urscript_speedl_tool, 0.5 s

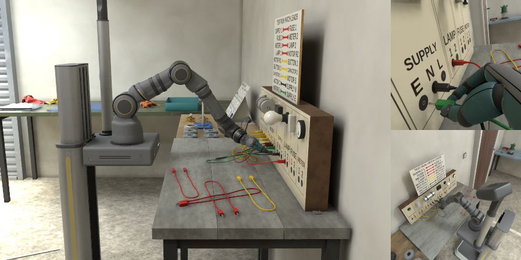R 291 422 1572, 84 54 -10, -8 -7 -99, 0, tips 14 30 104, 14 49 105, 5 34 54. Base. Camera 499, 0 21 98, 100 0 0

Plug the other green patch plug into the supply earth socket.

speedl(in_tool([0.014, -0.002, 0.018, 0.01, -0.03, -0.02]), a=5)
rq_move(255)
set_thumb([0.000, 0.000, 0.000])
set_index([0.000, 0.000, 0.000])
set_middle([0.000, 0.000, 0.000])
set_base([0.000, 0.000, 0.000])
